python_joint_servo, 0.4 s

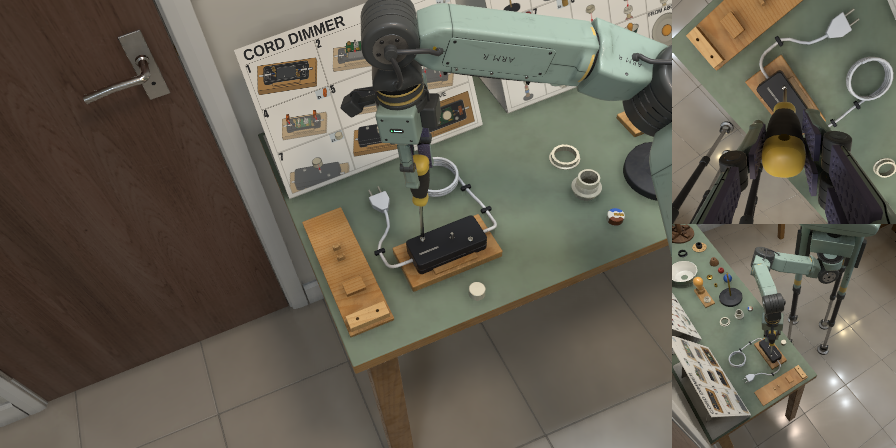R joints 71 110 -73 88 -68 110 15, 677 -204 240, -7 -1 -100, 14 -99 -1, 31. Torso joints 583. Base. Camera 437 365 966, 35 -48 -80, -91 -40 -15
arm.servo_j([1.239, 1.917, -1.280, 1.538, -1.193, 1.924, 0.270])
arm.gripper.move(0.031)
torso.move(0.583)
base.move(0.000, 0.000, 0.000)

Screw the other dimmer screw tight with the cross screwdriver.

arm.servo_j([1.256, 1.929, -1.270, 1.601, -1.227, 1.903, -0.636])
arm.gripper.move(0.000)
